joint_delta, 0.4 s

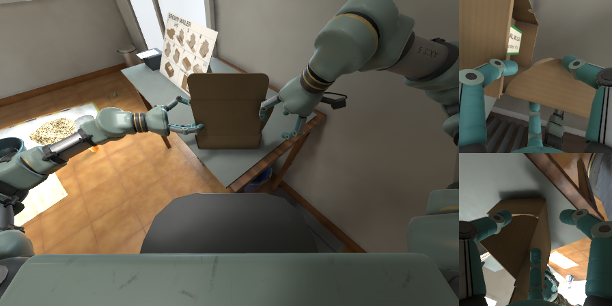R joints 99 44 -75 128 -126 114 86, 437 -146 181, 30 14 -94, -75 64 -14, 71, tips 0 -43 147, 38 22 147, -37 22 146. L joints 53 60 -60 114 -59 32 -27, 496 111 136, 31 -93 -19, 65 6 76, 69, tips 0 47 147, 30 -18 145, -39 -24 146. Torso joints 280. Base. Head 0 54. Camera 98 1 486, 59 0 -81, 0 -100 0

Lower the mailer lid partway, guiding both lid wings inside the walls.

R433549520510481334323499t500500499i500500500m500500500 L499500500501499499499485t500495499i501499500m509505499 B500500500 E499500
